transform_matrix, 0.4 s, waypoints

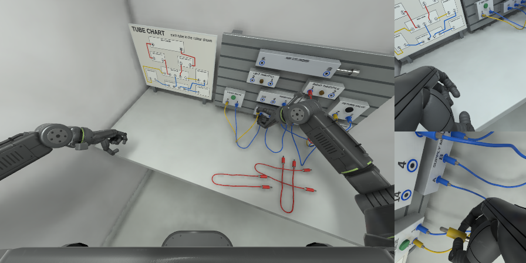R 596 -255 152, 69 69 -24, -1 -32 -95, 2, tips 14 28 89, 15 48 91, 5 37 53, -9 36 47, -18 35 43. L 436 290 121, -15 -34 -93, -92 40 0, 14, tips 14 -21 90, 14 -59 91, 5 -37 62, -8 -34 56, -18 -33 51. Base. Head 0 52. Camera 128 0 613, 62 0 -78, 0 -100 0
right matrix: 0.727 -0.014 0.686 0.596 -0.653 -0.322 0.686 -0.255 0.211 -0.947 -0.243 0.152; gripper: 0.002; thumb: 0.014 0.028 0.089; index: 0.015 0.048 0.091; middle: 0.005 0.037 0.053; ring: -0.009 0.036 0.047; little: -0.018 0.035 0.043
left matrix: -0.372 -0.916 -0.151 0.436 -0.850 0.402 -0.342 0.290 0.374 0.001 -0.928 0.121; gripper: 0.014; thumb: 0.014 -0.021 0.090; index: 0.014 -0.059 0.091; middle: 0.005 -0.037 0.062; ring: -0.008 -0.034 0.056; little: -0.018 -0.033 0.051
base: 0.000 0.000 0.000
head: -0.001 0.900

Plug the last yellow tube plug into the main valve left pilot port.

right matrix: 0.620 -0.084 0.780 0.650 -0.771 -0.247 0.586 -0.285 0.144 -0.965 -0.219 0.147; gripper: 0.000; thumb: 0.016 0.042 0.083; index: 0.018 0.035 0.084; middle: 0.005 0.038 0.053; little: -0.018 0.034 0.043
left matrix: -0.372 -0.916 -0.151 0.436 -0.849 0.402 -0.342 0.291 0.374 0.001 -0.927 0.121
head: -0.002 0.897
